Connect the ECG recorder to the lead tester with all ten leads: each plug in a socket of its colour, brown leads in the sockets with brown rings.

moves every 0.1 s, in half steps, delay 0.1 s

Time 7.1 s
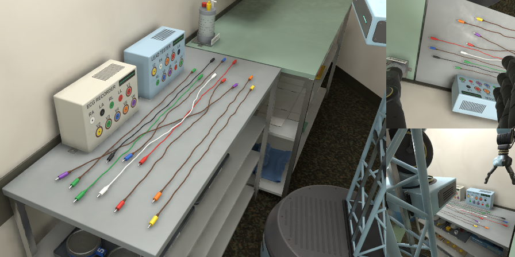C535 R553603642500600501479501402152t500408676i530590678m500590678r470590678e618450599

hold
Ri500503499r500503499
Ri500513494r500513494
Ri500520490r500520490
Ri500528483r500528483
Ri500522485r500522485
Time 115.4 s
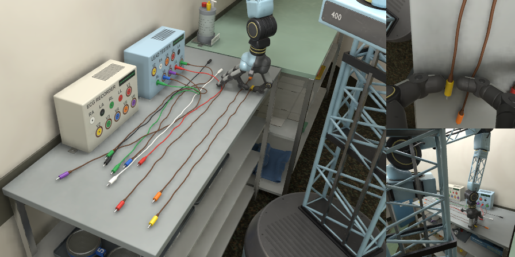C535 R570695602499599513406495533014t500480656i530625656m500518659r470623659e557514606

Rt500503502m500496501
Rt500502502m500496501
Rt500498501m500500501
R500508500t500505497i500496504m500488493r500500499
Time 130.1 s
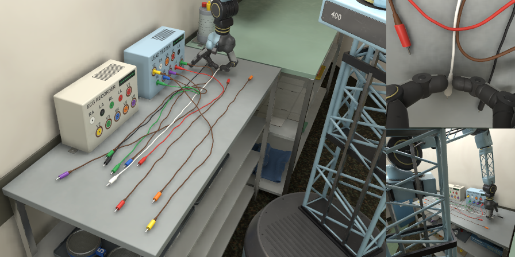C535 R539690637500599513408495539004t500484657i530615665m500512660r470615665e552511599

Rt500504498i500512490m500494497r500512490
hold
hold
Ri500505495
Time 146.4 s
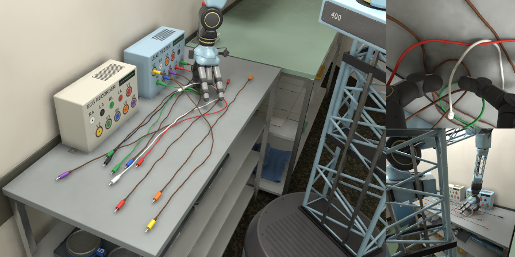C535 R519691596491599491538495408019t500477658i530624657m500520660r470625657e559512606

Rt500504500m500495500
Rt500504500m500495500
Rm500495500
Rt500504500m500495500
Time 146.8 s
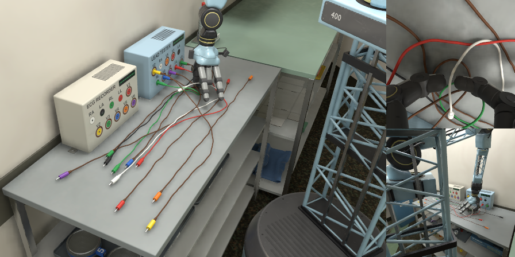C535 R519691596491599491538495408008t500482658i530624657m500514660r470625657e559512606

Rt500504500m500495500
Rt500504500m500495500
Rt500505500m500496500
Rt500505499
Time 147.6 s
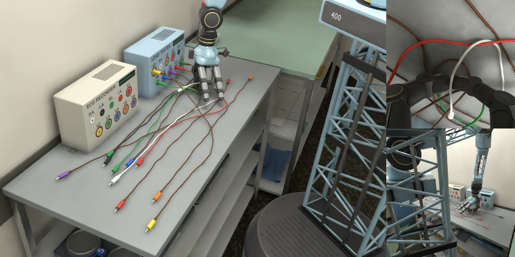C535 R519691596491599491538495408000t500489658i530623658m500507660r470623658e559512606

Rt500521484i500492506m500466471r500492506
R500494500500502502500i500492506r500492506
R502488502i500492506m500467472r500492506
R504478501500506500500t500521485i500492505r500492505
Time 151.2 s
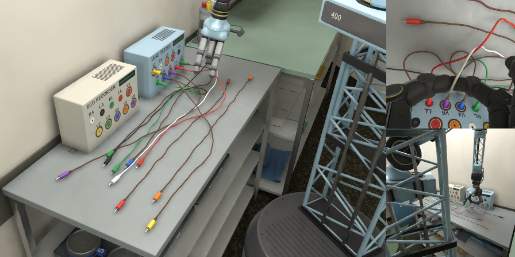C535 R527666601487599498476495403000t500490657i530595677m500506659r470595676e567486597

R502500504500518500500
R505500505500516500500
R505500505502516500500
R505500505502518500500
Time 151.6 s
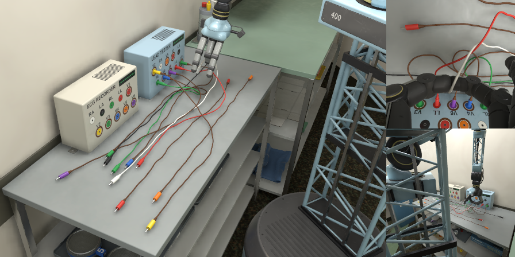C535 R528666602487599499464495407000t500490657i530595677m500506659r470595676e565486595

R502500504500518500500
R504500503500518500500
R505498505500518500500
R504500503500518500500
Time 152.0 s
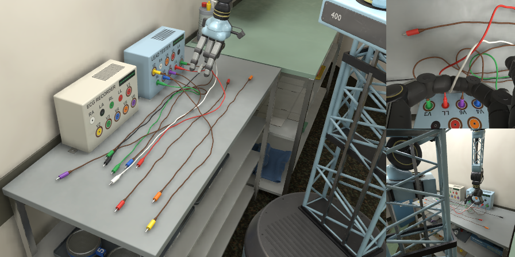C535 R529666603487599502451495413000t500490657i530595677m500506659r470595676e563485592

R502500504500518498500
R505500505500518498500
R503500506500518500500
R504500503500518500500
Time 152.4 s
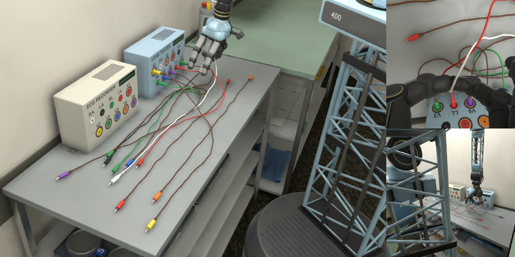C535 R530666604487599503440495420000t500490657i530595677m500506659r470595676e562485591

R504500503500518500500
R505500505502518500500
R505500505502518500500
R504500503500518500500
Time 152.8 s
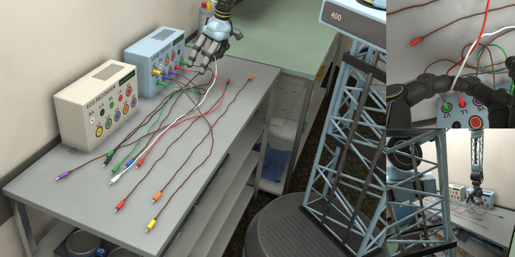C535 R530666605488599505431495428000t500490657i530595677m500506659r470595676e561485590

R505500505500518500500
R505500505500518500500
R502500504500518500500
R502500504500518500500
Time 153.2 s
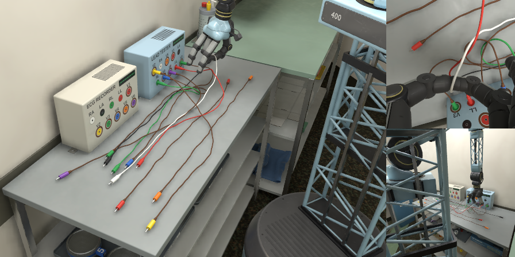C535 R531666606488599506422495437000t500490657i530595677m500506659r470595676e560485588

R503500506500516500500
R503500508500518500500
R501502508500518500500
R501502506500518500500
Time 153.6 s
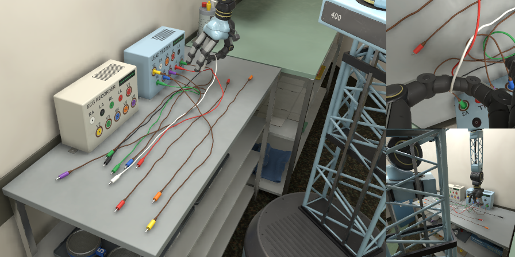C535 R532666607489599508415495448000t500490657i530595677m500506659r470595676e559485587

R501502506500518500500
R501502506500518500500
R501502508500518500500
R501502508502518500500
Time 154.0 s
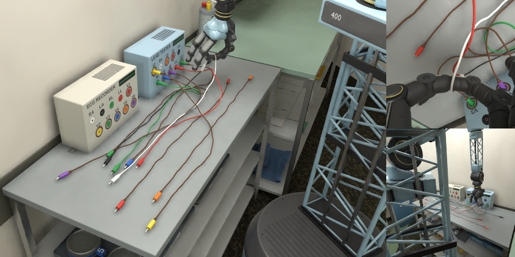C535 R532667609490599509408495461000t500490657i530595677m500506659r470595676e557486586

R503502508502516500500
R500502502500510500500
hold
hold
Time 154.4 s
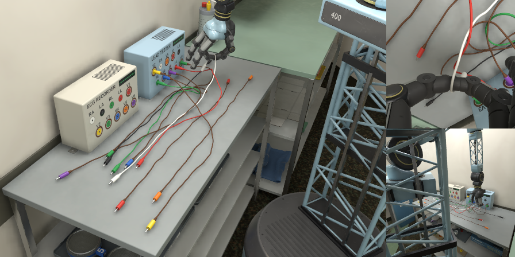C535 R532667610491599510405495468000t500490657i530595677m500506659r470595676e556486585

hold
R500500502500508500500
R501502506500514500500
R501502508500518498500
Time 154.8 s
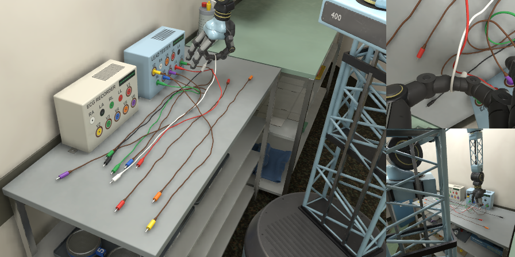C535 R532667610491599510404495473000t500490657i530595677m500506659r470595676e556487585

R501502508500518498500
R501502508500518500500
R503502508500518500500
R503502508500518500500
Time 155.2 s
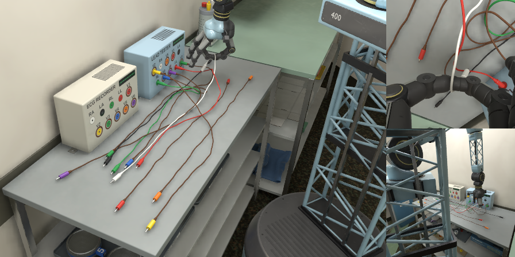C535 R532668612493599511401495485000t500490657i530595677m500506659r470595676e554487584

R501502506502518500500
R501502506502518500500
R501502508500518500500
R501502508500518500500
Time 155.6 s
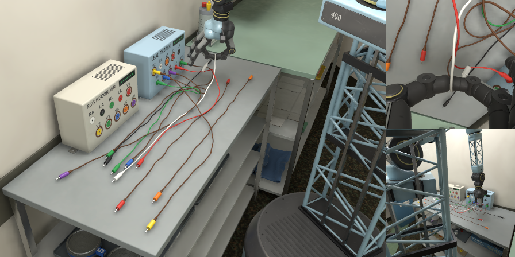C535 R533668613495599512400495496000t500490657i530595677m500506659r470595676e553488583

R501502508500518500500
R501502506500518500500
R501502508500518500500
R501502508500518500500
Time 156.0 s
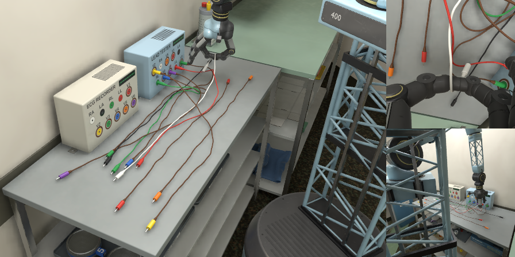C535 R533669615496599513401495510000t500490657i530595677m500506659r470595676e552489582

R501502508500518500500
R503502506500518500500
R503502508500518500500
R501502508500516500500
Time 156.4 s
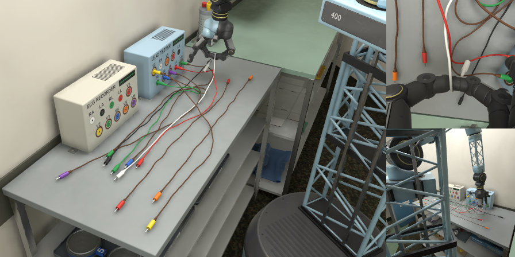C535 R533669617498599513403495524000t500490657i530595677m500506659r470595676e550490581

R501502508502516500500
R501502506502518500500
R501502506500518500500
R501502508500518500500
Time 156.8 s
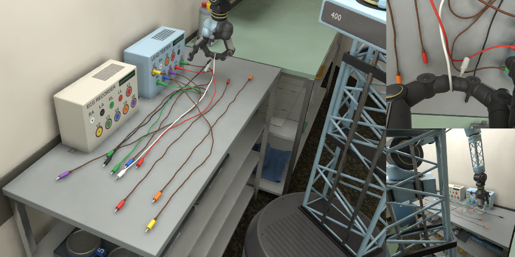C535 R533670618499599514406495534000t500490657i530595677m500506659r470595676e549491580

R503502508500518500500
R501502506500516500500
R501502506500514500500
R501502506500510500500
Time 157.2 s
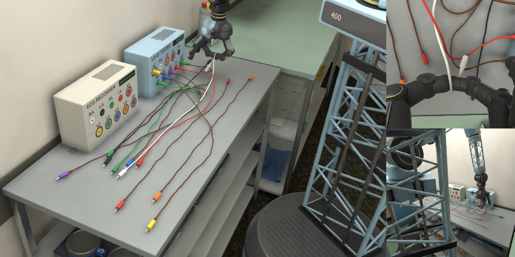C535 R534670620501599513411495545000t500490657i530595677m500506659r470595676e547492579

R500500502500508500500
hold
hold
R500500500
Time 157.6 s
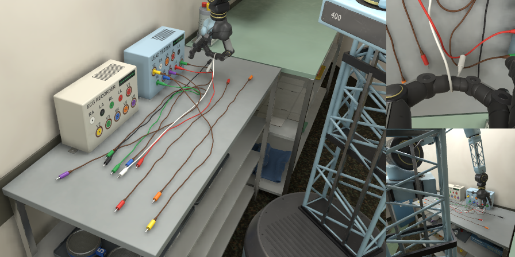C535 R534670620501599513413495549000t500490657i530595677m500506659r470595676e547492579

hold
hold
R504500501500504500500
R508500503500506500500
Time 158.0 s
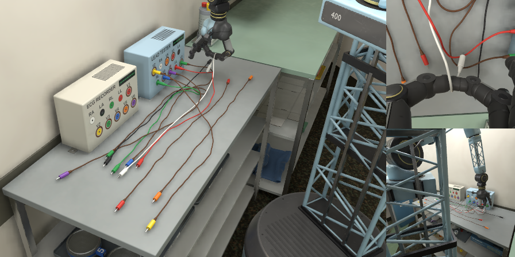C535 R534670620502599513414495550000t500490657i530595677m500506659r470595676e547493579

R511500505500510500500
R513500504500514500500
R515502506500514500500
R515502506500514500500
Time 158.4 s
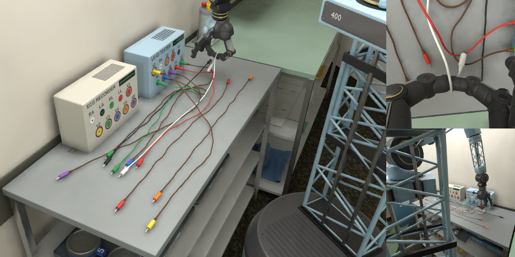C535 R536671621503599513418495557000t500490657i530595677m500506659r470595676e547493579

R515502506500514500500
R515500506500514498500
R517502506500514498500
R515502506500514500500e494504497
